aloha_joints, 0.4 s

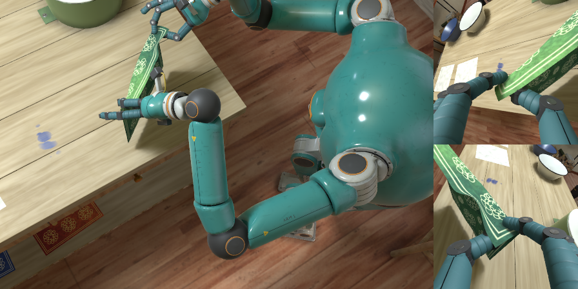R joints 88 22 -6 107 35 -103 80, 622 -31 1090, 68 45 -58, 70 -63 34, 21, tips 0 -3 142, 12 4 141, -12 66 146. L joints 93 63 -24 109 57 -93 88, 632 200 1114, 77 -13 -63, -56 -62 -55, 21, tips 0 3 142, 12 -5 144, -12 -66 146. Torso joints 388. Camera 390 662 2124, 2 -38 -92, -97 -22 7
[1.628, 1.099, -0.427, 1.906, 1.001, -1.624, 1.535, 0.17, 0.000, 0.003, 0.142, 0.012, -0.005, 0.144, -0.012, -0.066, 0.146, 1.532, 0.382, -0.101, 1.864, 0.618, -1.802, 1.390, 0.17, 0.000, -0.003, 0.142, 0.012, 0.004, 0.141, -0.012, 0.066, 0.146, 0.388]

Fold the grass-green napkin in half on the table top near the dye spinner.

[1.618, 1.089, -0.436, 1.888, 0.985, -1.604, 1.524, 0.14, 0.000, 0.002, 0.142, 0.012, -0.002, 0.142, -0.012, -0.065, 0.147, 1.522, 0.383, -0.103, 1.842, 0.613, -1.775, 1.374, 0.05, 0.000, 0.001, 0.140, 0.012, -0.006, 0.135, -0.012, 0.065, 0.146, 0.388]
